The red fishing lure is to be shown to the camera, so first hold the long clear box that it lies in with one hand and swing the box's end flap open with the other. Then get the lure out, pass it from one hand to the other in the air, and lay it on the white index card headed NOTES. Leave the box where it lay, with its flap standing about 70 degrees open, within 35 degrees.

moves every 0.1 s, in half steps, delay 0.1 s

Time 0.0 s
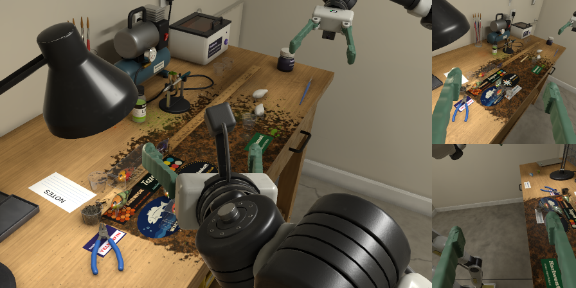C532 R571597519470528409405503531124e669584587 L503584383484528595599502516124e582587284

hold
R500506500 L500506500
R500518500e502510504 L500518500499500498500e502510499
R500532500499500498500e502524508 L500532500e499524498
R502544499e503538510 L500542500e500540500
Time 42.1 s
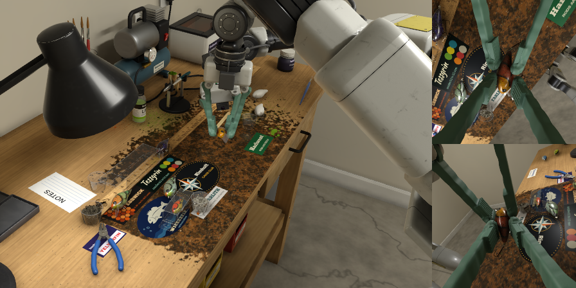C532 R516638491503519402403526502016e594601572 L516637484500600494600499491023e529539418

hold
hold
L500500500500500500527
hold
hold
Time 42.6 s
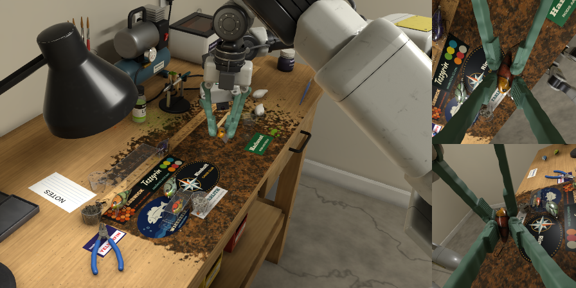C532 R516638491503519402403526502015e594601572 L516636484500600495600499491023e529539418

hold
hold
hold
L500488496
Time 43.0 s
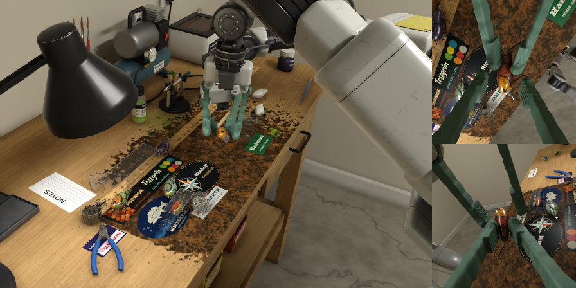C532 R516638491503519402403526502015e594601572 L516637484500600495600499491050e529539418

L498466487
L500454473504500500500
L507456456511500499500
R486498494503508501500 L512466440517500498500
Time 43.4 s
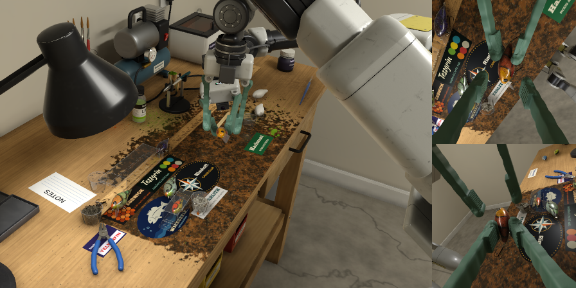C532 R516638491503519402403526502015e594601572 L516630480500600497600499491050e527534409

R461498486506518499500 L514476430521500498500
R443498482509526500500 L518482426525500496500e460496352
R436496481509532500500 L519484423527500495500
R435494482509534500500 L520482420529500496500
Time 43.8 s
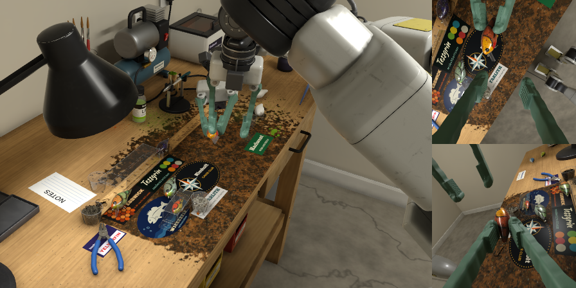C532 R506638487487524404405525519015e595604573 L520624463501599516600500491050e519533378

R433496483509534500500 L522482419529500496500
R432496481510534502500 L522482419527502495500
R429498480509534500500 L516488443518502495500
R428498478509536500500 L505496475
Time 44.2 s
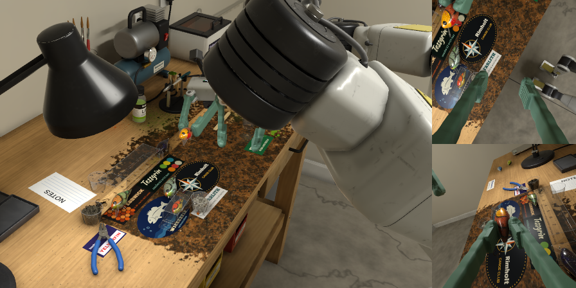C532 R494637484467530410411523540015e595607571 L524621449503594534600500490050e518540347

R426502477509536500500 L502500499
R424504478511538499500 L500502504499500498500
R423506472510538497500
R423506468510536497500
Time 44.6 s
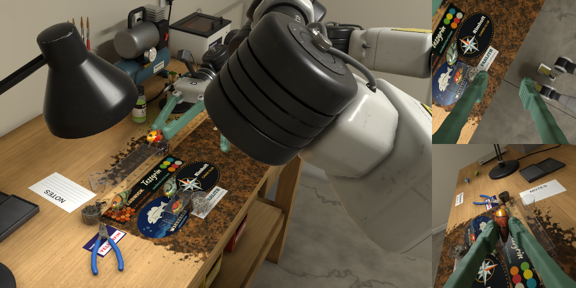C532 R478637479446536424425521563015e590608565 L524621448504594535600499490050e518541346

R422510466510536497500
R423514468510538497500 L500500500
R420516467511538495500
R421518464511536495500
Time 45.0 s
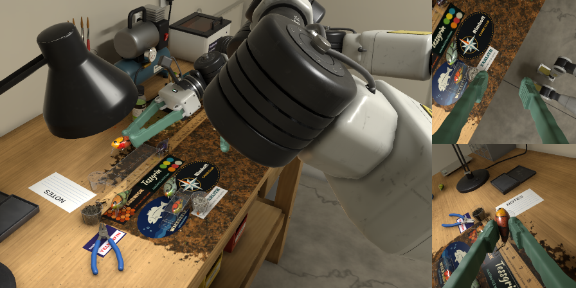C532 R461640472430542443445518581015e580608552 L524621447504594535600499490050e518541346

R420518462511536495500
R422520461509538495500
R425518464509536495500
R432518468509532495500
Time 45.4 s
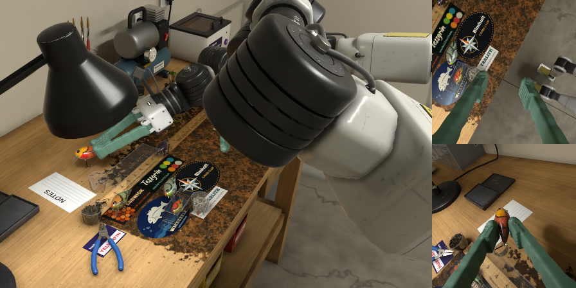C532 R445643464420548465468515594015e569605530 L524621447504594535600499490050e518541346

R444514475509526495500
R469508484506516499500
hold
R499500503
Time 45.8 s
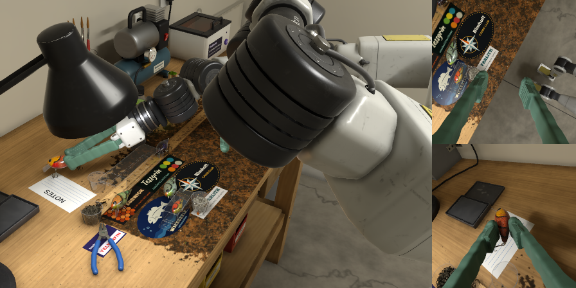C532 R435646459416551480483510598015e566603514 L524621447504594535600499490050e518541346

hold
hold
hold
R500500500
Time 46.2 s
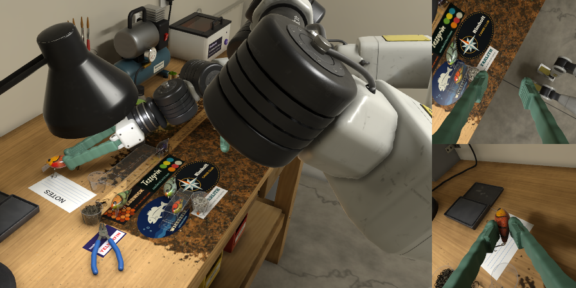C532 R435646460416551480483510598015e566603514 L524621447504594535600499490050e518541346

Re501514497
Re503524496
Re504526495
Re504524495
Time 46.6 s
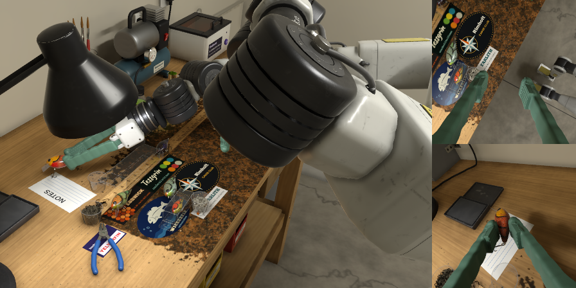C532 R435646460417551480483511598015e566606514 L524621447504594535600499490050e518541346

Re504524495
R497514499
R489534497500502500500
R487544496
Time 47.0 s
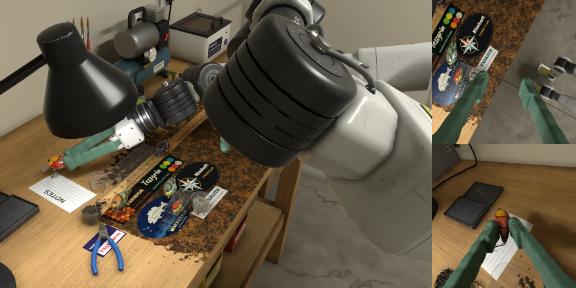C532 R435648460416551480483510598015e567610511 L524621447504594535600499490050e518541346

R489540497
R493532499499500498500
R497526499
R500516500
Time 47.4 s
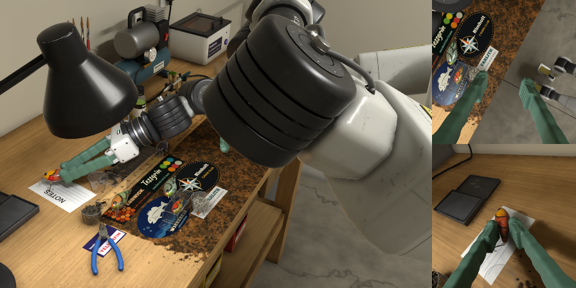C532 R432656459417552480484511598015e567611506 L524621447504594535600499490050e518541346

hold
R500500500
hold
hold
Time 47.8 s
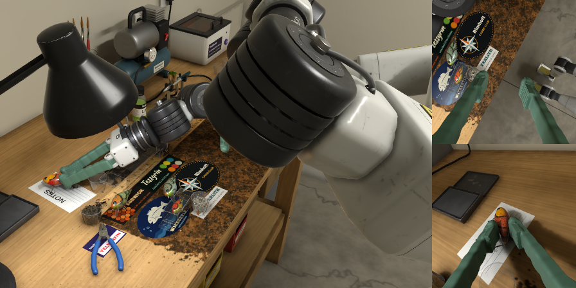C532 R432657459417552480484511598015e567611506 L524621447504594535600499490050e518541346

hold
R500500500500500500524
hold
hold
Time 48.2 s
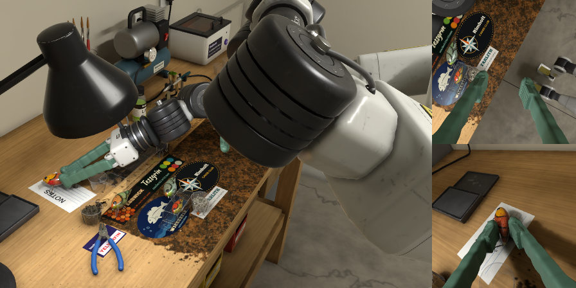C532 R432657459417552480484511598021e567611506 L524621447504594535600499490050e518541346

hold
hold
hold
R503488501
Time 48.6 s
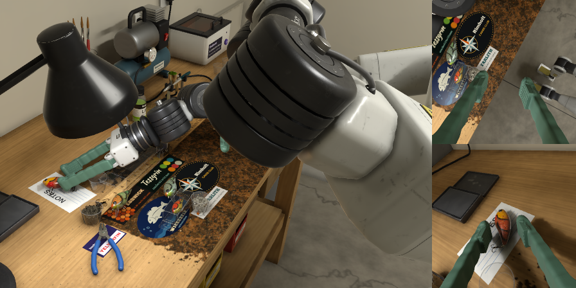C532 R433657459417552480484511598039e567611506 L524621447504594535600499490050e518541346

R505464502502500499500
R516446505505496497510e498486532
R533438508510492493500
R547434512512490489500
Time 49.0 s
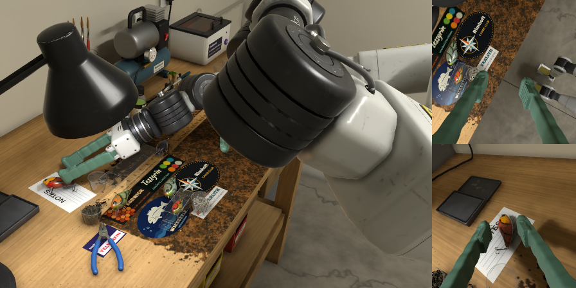C532 R435649460418554480482509598043e567609512 L524621447504594535600499490050e518541346

R555428515516486487500
R545444513515488490500
R524470508508494494500
hold
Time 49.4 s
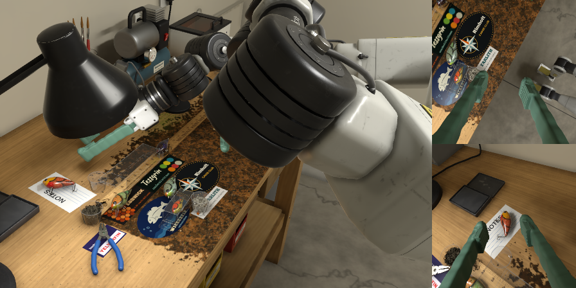C532 R445636462423561480475500597049e566602520 L524621447504594535600499490050e518541346

hold
hold
hold
hold
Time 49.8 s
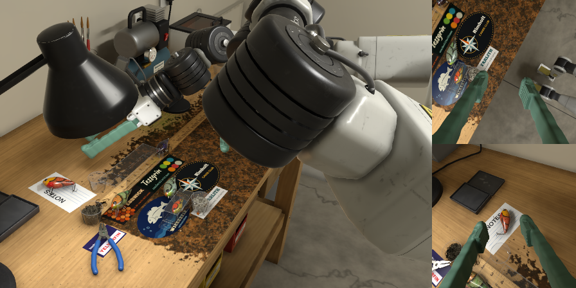C532 R445636462424562480475500597049e566602519 L524621447504594535600499490050e518541346

R501500497
hold
hold
hold
hold
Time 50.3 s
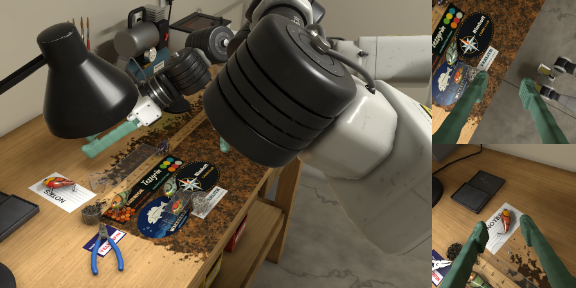C532 R445636462424562480475500597049e566602519 L524621447504594535600499490050e518541346

hold
hold
hold
hold
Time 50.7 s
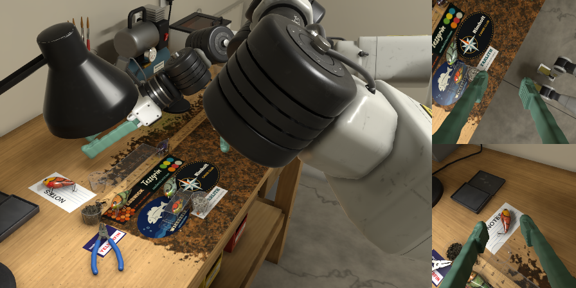C532 R445636462424562480475500597049e566602519 L524621447504594535600499490050e518541346

hold
hold
hold
hold
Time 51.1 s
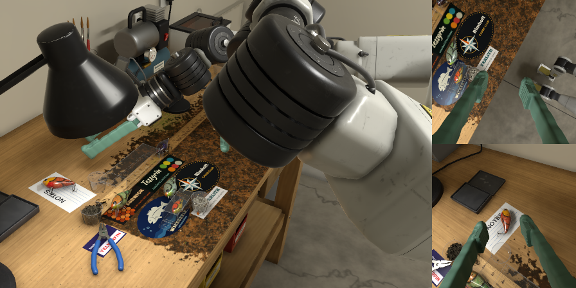C532 R445636462424562480475500597049e566602519 L524621447504594535600499490050e518541346

done
